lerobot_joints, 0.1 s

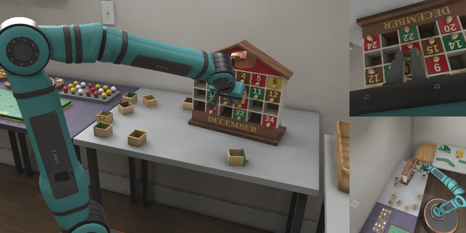R joints 36 -13 120 40 43 -62, 582 -259 189, 70 3 -71, -5 100 0, 13. Base. Camera -515 -685 671, 77 47 -43, 52 -85 1
{"j1.pos": 36.1, "j2.pos": -12.8, "j3.pos": 120.1, "j4.pos": 40.3, "j5.pos": 42.6, "j6.pos": -61.7, "grip.pos": 11, "forward.pos": 0.0, "left.pos": 0.0, "turn_left.pos": 0.0}

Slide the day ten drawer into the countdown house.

{"j1.pos": 34.4, "j2.pos": -11.0, "j3.pos": 118.7, "j4.pos": 39.6, "j5.pos": 41.4, "j6.pos": -60.2, "grip.pos": 8, "forward.pos": -0.1, "left.pos": -0.2, "turn_left.pos": 0.0}
